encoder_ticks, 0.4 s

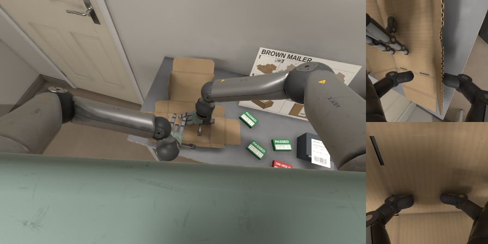R joints 67 13 -118 76 -48 -21 64, 480 -62 4, 14 1 -99, 2 100 1, 38, tips 0 -29 129, 23 103 129, 0 27 131, -23 103 129. L joints 51 24 -107 110 -54 -71 148, 368 58 66, 47 -1 -88, -86 20 -46, 42, tips 0 32 128, 23 -102 130, 0 -28 131, -23 -103 129. Torso joints 918. Base. Head 3 66. Camera 108 5 822, 41 2 -91, 5 -100 0
2807,2191,700,2914,1500,1807,2778,38,0,-29,129,23,103,129,0,27,131,-23,103,129,2632,2327,828,3294,1429,1237,3728,42,0,32,128,23,-102,130,0,-28,131,-23,-103,129,918,0,0,2048,2083,2794

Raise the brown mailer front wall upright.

2796,2189,693,2907,1513,1805,2771,44,0,-32,132,23,103,129,0,30,133,-23,102,129,2731,2296,725,3225,1585,1298,3666,34,0,24,129,23,-104,127,0,-28,131,-23,-103,129,917,0,0,2048,2082,2792
